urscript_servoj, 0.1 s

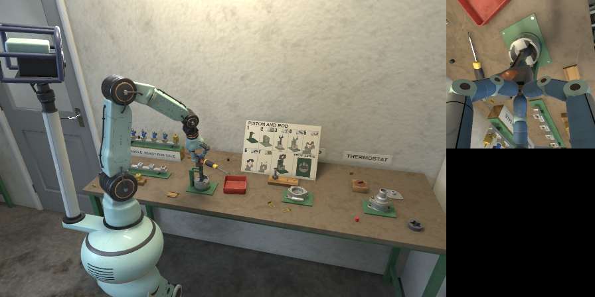R joints 33 3 123 18 38 -170, 360 -200 205, 24 -1 -97, -54 83 -15, 8, tips 0 -12 133, 9 6 132, -12 6 133. Torso joints 296. Base. Camera -882 -702 996, 84 25 -49, 27 -96 -3
servoj([0.5846, 0.0446, 2.1555, 0.3059, 0.6553, -2.9629])
rq_move(240)
set_thumb([0.000, -0.012, 0.133])
set_index([0.009, 0.006, 0.132])
set_middle([-0.012, 0.006, 0.133])
set_torso([0.296])
set_base([0.000, 0.000, 0.0000])

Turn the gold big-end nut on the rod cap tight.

servoj([0.5852, 0.0472, 2.1518, 0.3052, 0.6609, -2.8944])
rq_move(255)
set_thumb([0.000, -0.005, 0.128])
set_index([0.002, 0.001, 0.127])
set_middle([-0.002, 0.001, 0.126])
